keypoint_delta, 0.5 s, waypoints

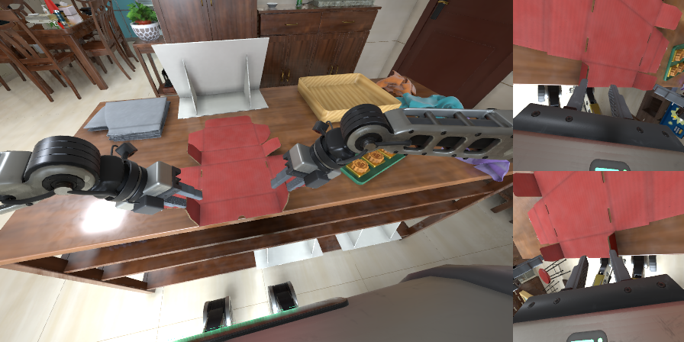R 67 347 246, -50 86 9, 86 48 16, 40. L -157 347 205, 44 86 27, 86 -49 15, 39. Base. Head -12 50. Camera 439, 0 77 64, 100 0 0

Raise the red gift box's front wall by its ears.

R575535512460451489450481487 L424535484542452504553482505 B500500500 E501500
